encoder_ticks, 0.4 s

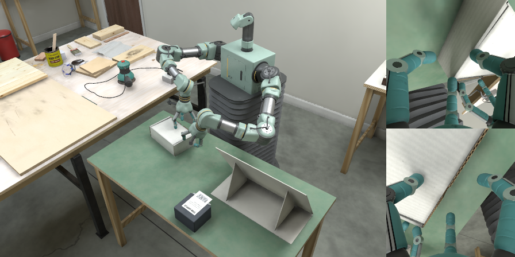R joints 102 14 -105 102 -115 89 58, 475 -4 78, 13 1 -99, -99 -6 -13, 92, tips 0 -54 146, 46 27 147, -47 27 147. L joints 66 42 -59 99 -118 98 -9, 515 134 76, 4 -51 -86, 86 -42 29, 56, tips 0 42 146, 30 -17 145, -29 -13 144. Torso joints 283. Base. Camera 1279 1291 1236, -44 -65 -62, -81 58 -4
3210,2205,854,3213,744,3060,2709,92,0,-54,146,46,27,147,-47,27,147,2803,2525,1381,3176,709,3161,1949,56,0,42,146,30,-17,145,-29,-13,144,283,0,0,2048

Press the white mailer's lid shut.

3202,2202,851,3200,752,3060,2696,90,0,-51,147,47,26,147,-46,27,147,2803,2513,1360,3157,703,3174,1946,52,0,35,146,30,-17,145,-30,-17,145,282,0,0,2048
